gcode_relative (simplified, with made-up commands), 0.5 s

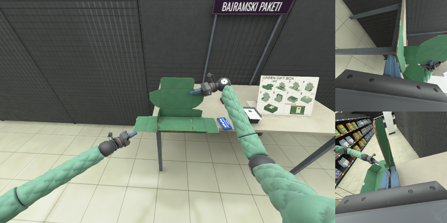R 872 -221 218, 9 95 -29, 99 -11 -6, 3. L 741 177 -14, 73 -63 -26, -4 -42 91, 0. Base. Camera 145 -5 644, 78 -6 -62, -7 -100 0

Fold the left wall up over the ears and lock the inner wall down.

T1 G91 G1 X-0.3 Y0.1 Z0.2 A0.0 B0.0 C0.0 S0.0
T2 G91 G1 X11.3 Y-10.0 Z56.1 A4.4 B5.6 C1.0 S13.4
